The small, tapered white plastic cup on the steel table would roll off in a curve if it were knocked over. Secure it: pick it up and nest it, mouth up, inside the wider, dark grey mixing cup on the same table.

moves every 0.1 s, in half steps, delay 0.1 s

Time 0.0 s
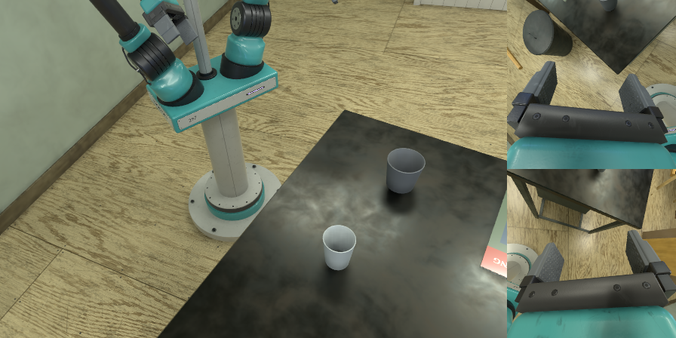C546 R444606458548570446480449416094 L553605504536572441411546503094

hold
R511506487501504498500
R531514468503508495500
R551522447506514492500
R561526436506518490500
R568530431508520490500
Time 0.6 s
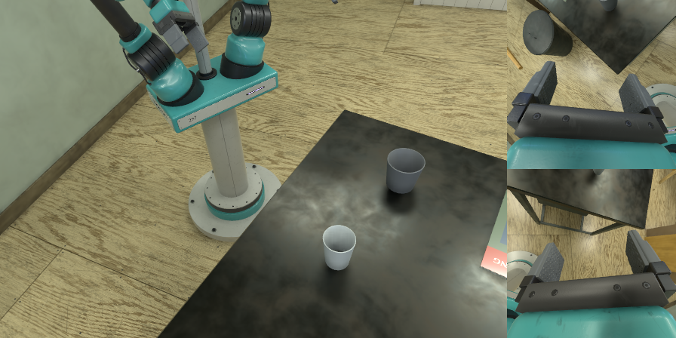C546 R452609450546569445471453417094 L553605504536572441411546503094

R569532428508520490500
R569534426507520488500
R569532428505520488500
R569534428508520490500
R567534429508520490500
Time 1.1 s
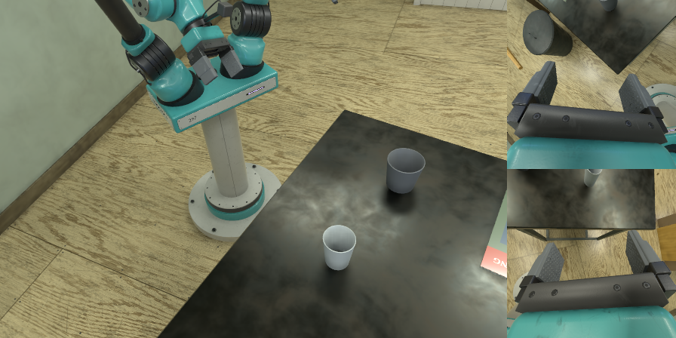C546 R471618430543569442451463421094 L553605504536572441411546503094

R565534429505520488500
R567536429505520488500
R567538427507520488500
R565538429507518488500
R563538429506518490500
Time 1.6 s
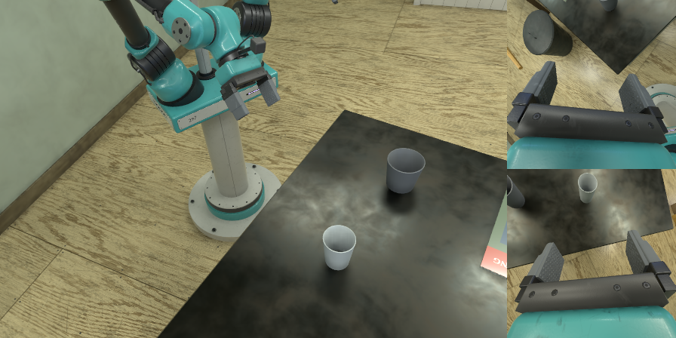C546 R489628410539569439434475429094 L553605504536572441411546503094

R565540429506520490500
R563542429507520488500
R563544428507520488500
R561548428507520488500
R558548433505520488500
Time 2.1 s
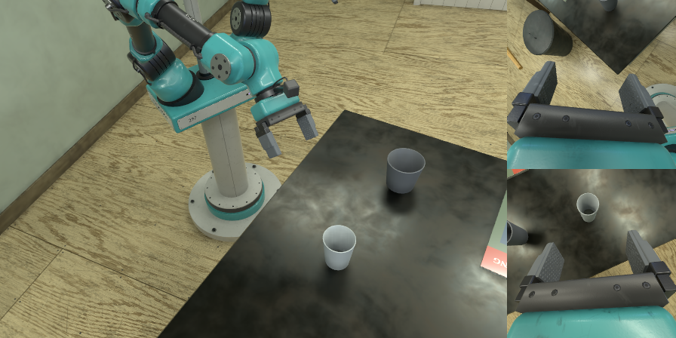C546 R506640391535570437420487441094 L554605504536572441411546503094

R554554432506520490500
R549556437506518490500
R539554446506516490500
R527548459504512493500
R516532474503508495500
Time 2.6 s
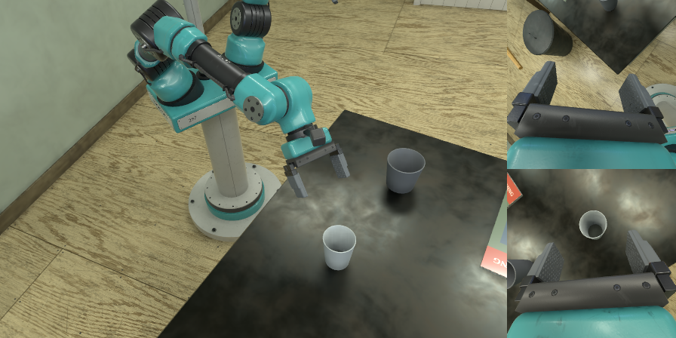C546 R519654375531571436411498455094 L553605504536572441411546503094

R505512488
R500500498
hold
R500500500500500500488
R504514491
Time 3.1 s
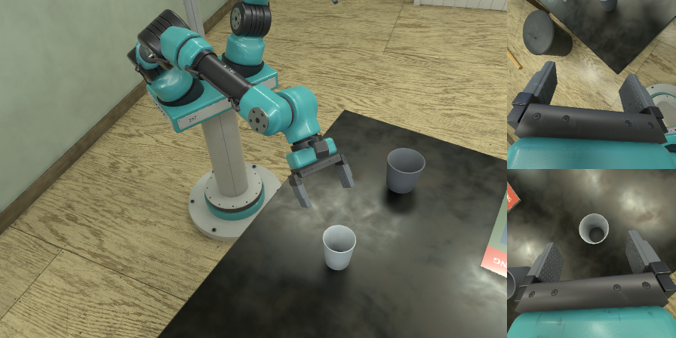C546 R520657372530571436410500457094 L553605504536572441411546503094

R513538476
R520560464
R523566458
R521562460
R518556465
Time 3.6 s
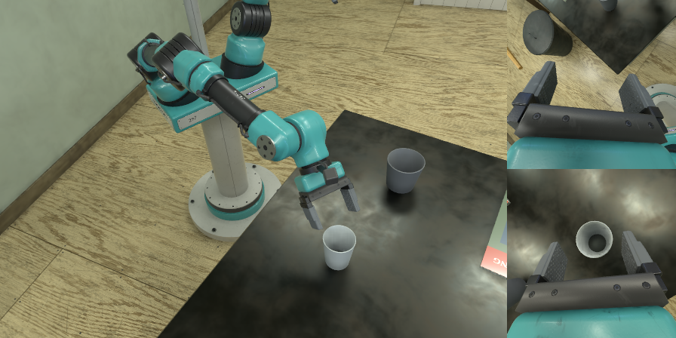C546 R524670364530571437410500457082 L553605504536572441411546503094

R513546470498500499500
R511536477
R507520486
R503508495
hold
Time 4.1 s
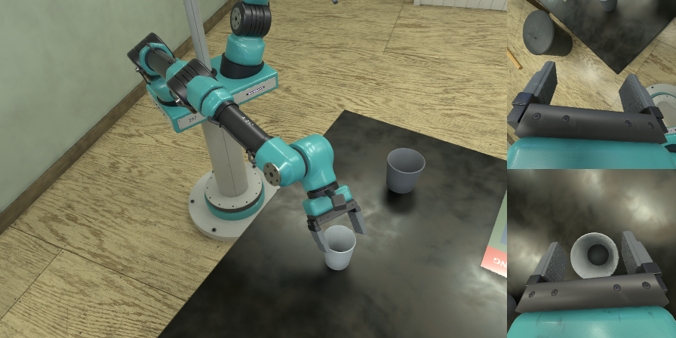C546 R527680358530571436410500457082 L553605504536572441411546503094

hold
R500500500500500500497
hold
R500500500500500500497
hold
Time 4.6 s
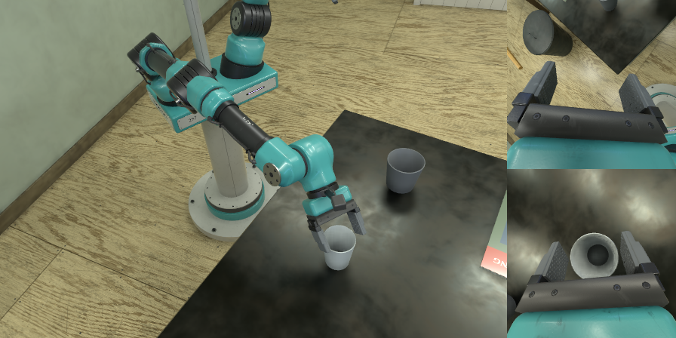C546 R527680358530571436410500457076 L553605504536572441411546503094

R500500500500500500497
hold
R500500500500500500497
hold
R500500500500500500497
